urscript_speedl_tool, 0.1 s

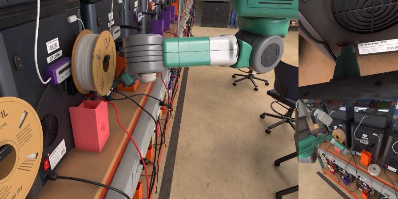R -165 450 956, -81 57 8, 10 0 99, 0. Base. Camera 1748, 1 47 88, 100 -1 0

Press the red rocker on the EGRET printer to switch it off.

speedl(in_tool([0.000, 0.000, 0.000, 0.00, 0.00, 0.00]), a=5)
rq_move(255)
set_base([0.000, 0.000, 0.00])
